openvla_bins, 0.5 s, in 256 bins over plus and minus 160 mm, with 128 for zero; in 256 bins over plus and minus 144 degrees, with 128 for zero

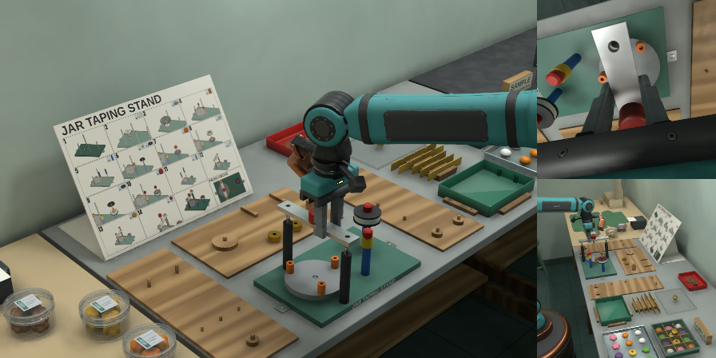R 113 91 1605, 0 88 48, -73 33 -60, 29. Base. Camera 997, 0 -88 -48

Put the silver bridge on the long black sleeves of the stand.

128 137 134 128 128 128 0 128 128 128
